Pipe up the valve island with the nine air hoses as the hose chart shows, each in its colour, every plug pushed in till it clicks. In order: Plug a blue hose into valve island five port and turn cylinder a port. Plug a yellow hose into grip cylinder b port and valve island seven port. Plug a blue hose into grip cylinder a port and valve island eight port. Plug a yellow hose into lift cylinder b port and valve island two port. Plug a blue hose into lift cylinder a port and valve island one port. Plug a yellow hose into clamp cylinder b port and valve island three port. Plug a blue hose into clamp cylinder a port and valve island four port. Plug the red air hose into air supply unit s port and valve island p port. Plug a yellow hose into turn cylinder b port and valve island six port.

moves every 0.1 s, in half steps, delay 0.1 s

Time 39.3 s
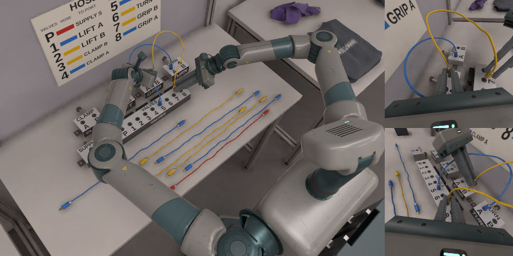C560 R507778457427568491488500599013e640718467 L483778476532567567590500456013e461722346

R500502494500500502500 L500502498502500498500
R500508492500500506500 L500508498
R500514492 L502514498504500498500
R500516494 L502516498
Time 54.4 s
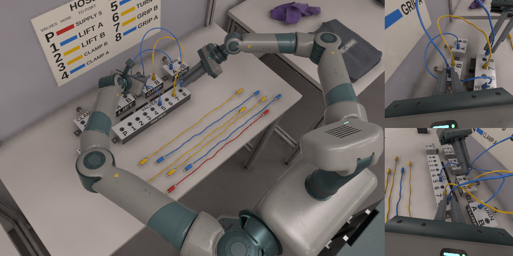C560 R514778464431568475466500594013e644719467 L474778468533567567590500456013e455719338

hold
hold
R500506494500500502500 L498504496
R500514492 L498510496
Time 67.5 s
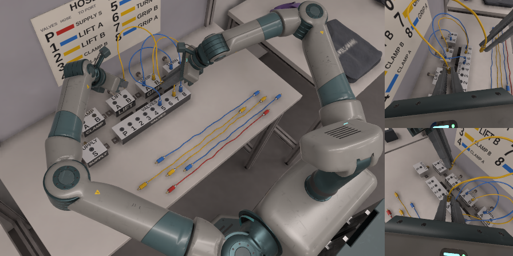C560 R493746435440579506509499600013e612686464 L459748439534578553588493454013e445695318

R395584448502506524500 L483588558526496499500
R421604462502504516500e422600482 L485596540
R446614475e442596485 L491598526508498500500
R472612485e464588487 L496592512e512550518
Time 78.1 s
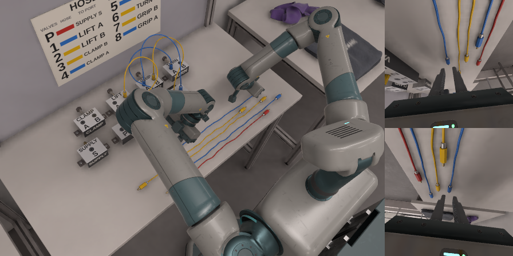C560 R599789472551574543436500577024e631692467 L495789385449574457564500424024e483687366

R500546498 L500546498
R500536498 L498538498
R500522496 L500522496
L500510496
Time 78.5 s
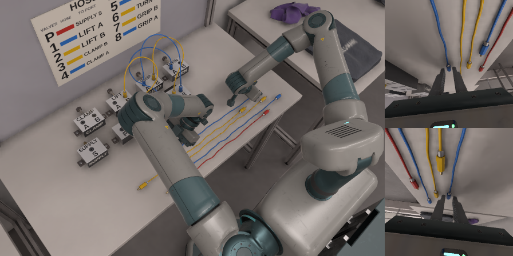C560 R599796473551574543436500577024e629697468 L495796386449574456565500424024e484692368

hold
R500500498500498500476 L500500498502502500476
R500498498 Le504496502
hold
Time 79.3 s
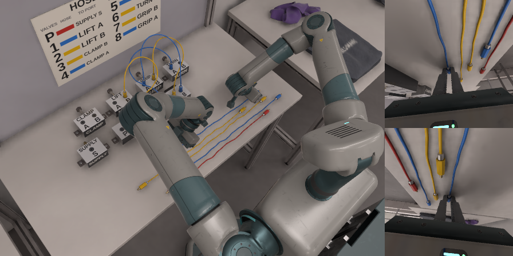C560 R599798472551574544435500576013e629698468 L495798386448574457564500423013e484693368

R496480494 L504486498
R492460490 L506472502
R486430486500502502500 L510450504502500498500
R484404484500504504500e508442492 L510432504504498496500
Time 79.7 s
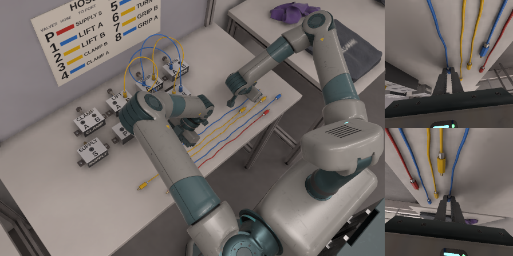C560 R598793472551574544435500576013e629695468 L496795386449574457564500423013e484690368

R484382484500508510500e530428491 L508414502506498490500
R486366486500514516500e548420487 L502402500510496486500
R488360486500518524500e572424485 L500398496512494478500
R486360488497524532500e580428480 L496396496517490472500
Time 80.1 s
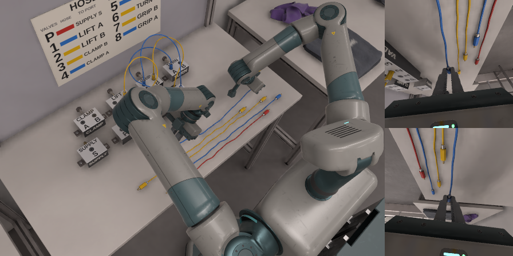C560 R595774470547578541440495580013e636683466 L497781387454580460565500424013e480679362

R480370488497526536500 L494400494517488468500
R472384489497530538500 L488404494519488464500
R460398487497530540500 L482408496517488462500
R450412487497530540500 L472410497517486462500
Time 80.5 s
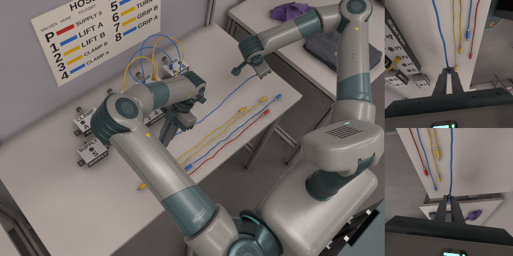C560 R592757468537586534452487587013e646676463 L496767386469589465569496428013e472671351

R438430485497530540500 L462414501517484462500
R430446483497530540500 L452418507517484462500e440490403
R420464482497532540500 L442426515519482462500
R414476480499530540500e486490500 L432436523519482464500
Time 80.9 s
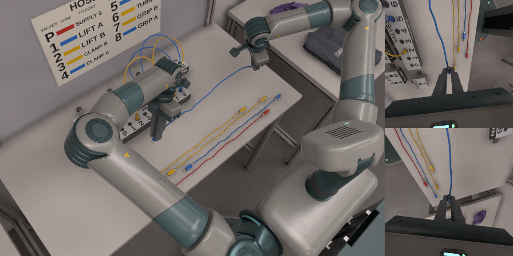C560 R581746466521594527474479594013e651672461 L489753388494596473573486433013e458667330

R408486478499530542500e480496502 L423448530521482466500
R404492474499530542500e476500504 L417460534521482468500
R399496470499530542500e470502505 L415472538523480470500
R395498466499530542500e462502505 L417482540525480474500
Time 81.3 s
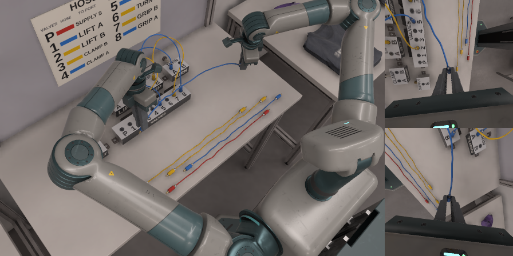C560 R567744463504597524495476597013e647671461 L477746393514598484576479439013e452671320

R389498462501530542500e454500505 L423490546526480477500
R383496456501530542500e444500505 L431496551528480479500
R375498446501530542500e426498503 L441496559530480481500
R369498439501528542500 L451498565532480483500
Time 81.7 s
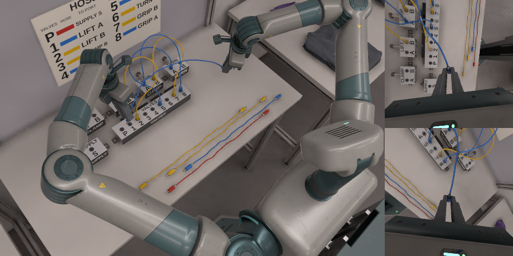C560 R551744458489596525514476596013e642671462 L466745400526596498580477444013e448676316

R365498435503526542500 L465498571532482487500
R363498431503526540500 L475498574534482489500
R363498429503524538500e384500490 L483498576534484491500
R363498427503524538500e376502484 L485498576536484491500
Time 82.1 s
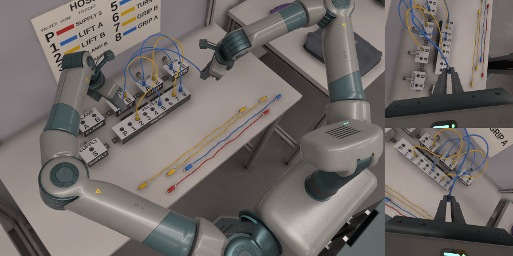C560 R530745448473592530533480592013e628670462 L460745411533593517583480448013e446682314

R365498427503522538500e374506478 L487500576538486493500
R365498427505522538500e371512471 L487502576538486495500
R365496429505522538500e369518465 L485506576540488495500
R365498431505522540500e367524459 L483510574542488497500
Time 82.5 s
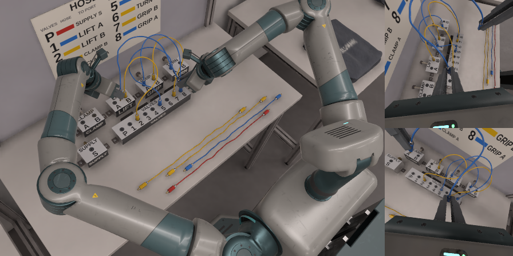C560 R508745437460584536548486587013e608670458 L458745423534586537586487451013e445687313

R365500433505522538500 L475520572542488497500
R365506435505520536500 L469530565540490497500
R367518441505518532500 L461546559536492499500
R371536447503514526500e377556442 L459560551530494499500
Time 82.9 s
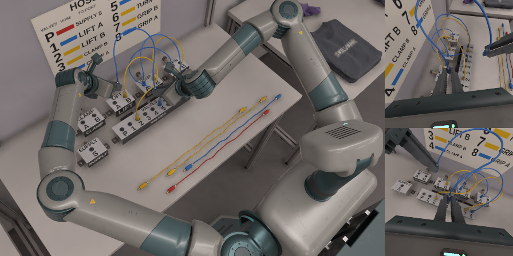C560 R484746426448573544561495579013e582676449 L453750436533574559589496454013e443698312

R385562456504510520500 L461576541522496500500
R403586462 L469586531
R431606473 L478592520506498500500
R456614483e448586475 L488590512
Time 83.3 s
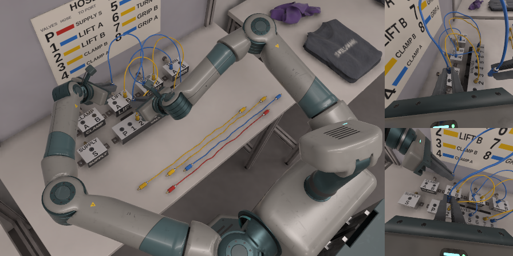C560 R467757419445568548565499576013e566687441 L447762442533568566590500456013e443710314

R478608492 L496582506
R492594498 L500570502
R498574498 L502552500
R502554500 L502538498e506520512
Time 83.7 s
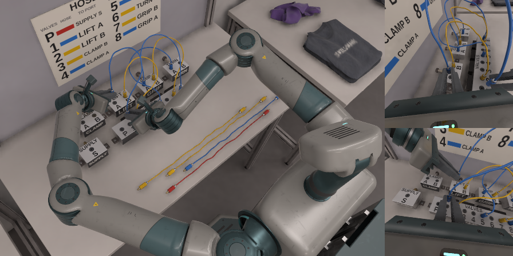C560 R464772418444568548565499576013e562695439 L446774442533568566590500456013e444716315

R504534500 L502522498
R504518500 L504512498
hold
hold
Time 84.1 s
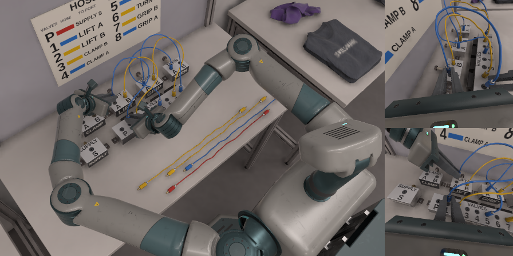C560 R464778418444568548564499576013e561701439 L446778442532568566590500456013e444718315

L504498500
hold
hold
hold
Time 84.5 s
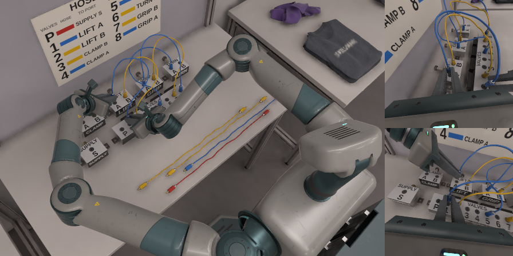C560 R464778418444568548564499576013e561701439 L446778442533568566590500456013e444718316

hold
hold
R506498502 L506496500
hold
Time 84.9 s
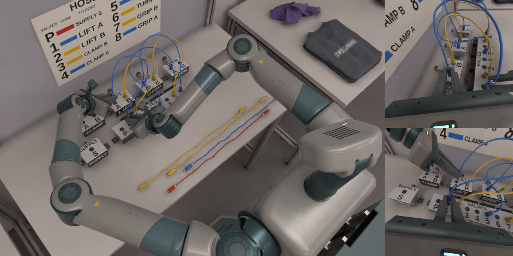C560 R464778418444568548564499576013e561701439 L446778442533568566590500456013e444718316

hold
hold
hold
hold
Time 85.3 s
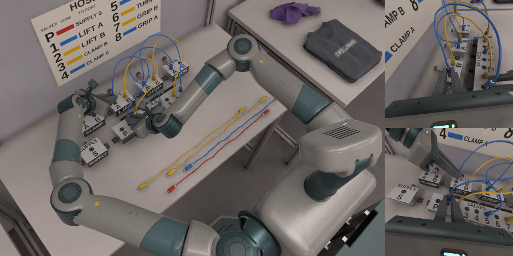C560 R464778418444568548564499576013e561701439 L446778442533568566590500456013e444718316

hold
R504496500
R504496500500500502500 L504498500
R504502500 L504504500502500500500
R504510498500502506500 L504510500504500500500
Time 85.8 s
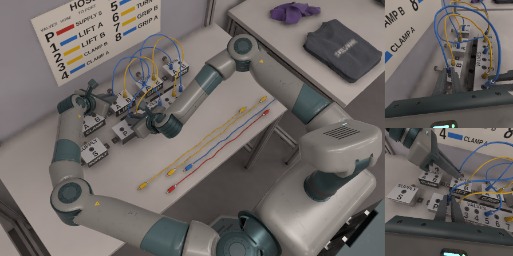C560 R464778418444568548564500576013e561701439 L446778443533568566590500456013e444718316

R502516498 L502516500
R502518498 L502518500
R502518498e494516496 L502518500
R504516500e498512498 L504516500
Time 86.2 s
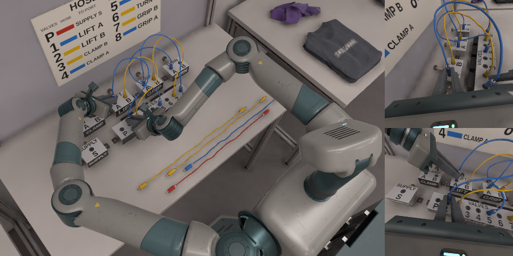C560 R464781418443567548565501576013e561704439 L446781443533566567590500456013e445721315

R504516500e496512498 L504518500
R504522500e496516496 L504520498
R502522500 L502522500
R502530500500500500500 L504530500
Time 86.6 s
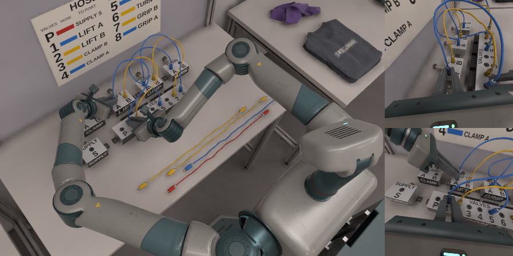C560 R464783418442566549565501576013e560705439 L446783443533566568590501456013e445723316

R502536500 L504536500
R502540500 L504540500
R502542500 L504542500
hold
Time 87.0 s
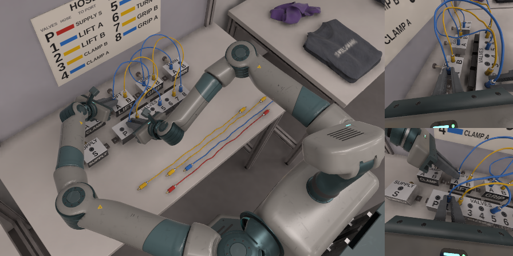C560 R464785418441563550565501576013e560708438 L446786443532565569590501456013e446725316

hold
hold
hold
hold
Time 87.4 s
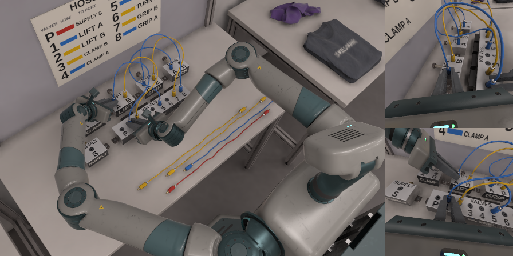C560 R464785418441563550565501576013e560709438 L446786443533564569590501456013e446726316

R504520500 L504520500
R504508500 L504508500
R504502500 L504502500
R504496500 L504496500
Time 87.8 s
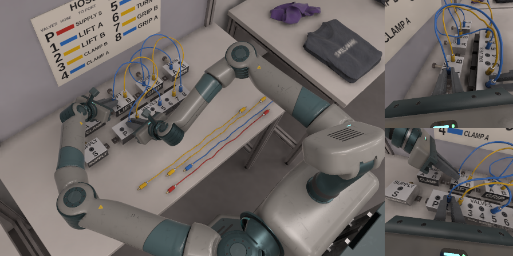C560 R464785418441564550565501576013e560709438 L446786443533565569590501456013e446726316

hold
hold
hold
hold
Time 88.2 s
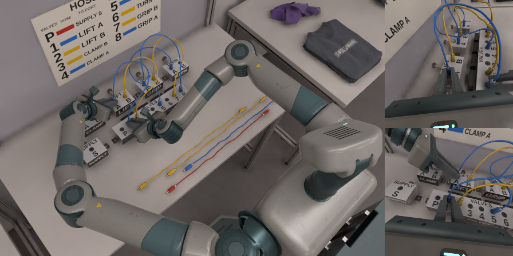C560 R464785418442566548565501576013e561708439 L446786443533566567590500456013e445724316

hold
R504496498
hold
R504496498500500500511 L504496498500500500511
hold
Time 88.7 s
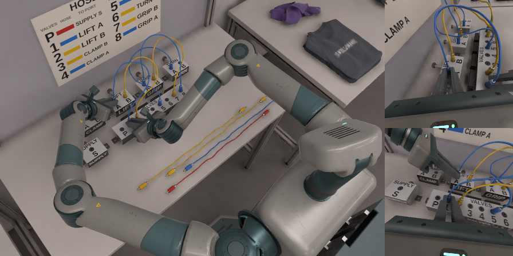C560 R464785418442566548565501576018e561707439 L446785443533566567590500456015e445724316

hold
hold
R504496498 L500496498
R514486490 L496486488
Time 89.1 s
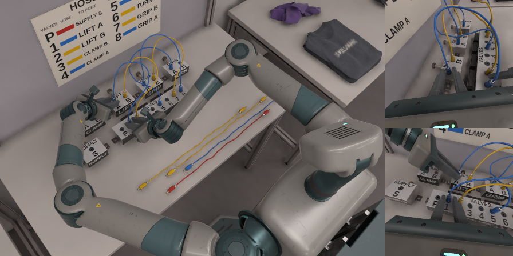C560 R464785418442566548565501576024e561707439 L446785443533566567590500456024e445724316

R526468481 L490472476
R541442469e506456504 L485448460
R551418459500498498500e508438504 L479428448498500502500
R557396453500496492500e512410502 L475408441494502504500
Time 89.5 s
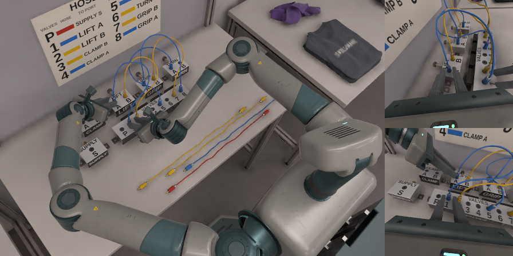C560 R469778414442566548565501576024e562702440 L444779438533567567590500456024e443720310

R559382453500490482500 L475396439490504508500
R559374457501484474500 L477388444482506514500
R563374465501478466500 L481388448476506518500
R570388477501474460500 L487396448472506521500
